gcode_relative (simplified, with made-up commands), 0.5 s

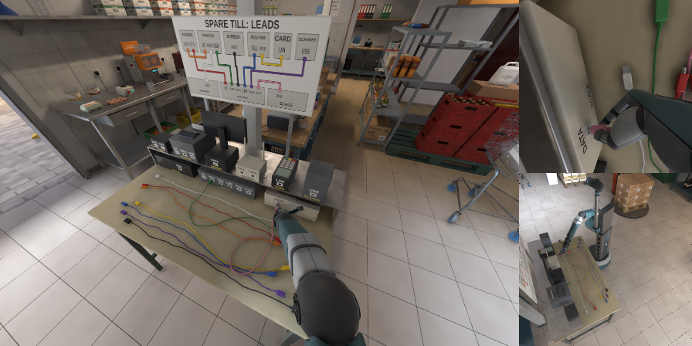R 45 785 49, -13 97 -21, 14 -19 -97, 0, tips 15 36 124, 17 56 126, 6 39 69. Base. Head 89 42. Camera -59 256 766, 2 74 -67, 100 -2 0

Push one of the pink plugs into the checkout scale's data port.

G91 G1 X3.3 Y5.1 Z0.5 A-0.1 B-0.1 C-0.3 S0.0
M100 (base) -0.2 0.0 0.0
